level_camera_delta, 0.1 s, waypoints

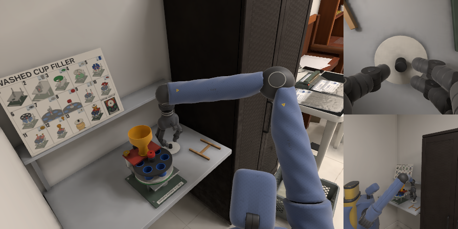R -85 774 955, -3 100 8, -91 1 -41, 30, tips 0 -27 177, 15 25 178, -15 26 178. Base. Camera 838, -5 54 84, 100 10 0

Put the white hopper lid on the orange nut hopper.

R502530504500500501501t500500500i500500500m500500500
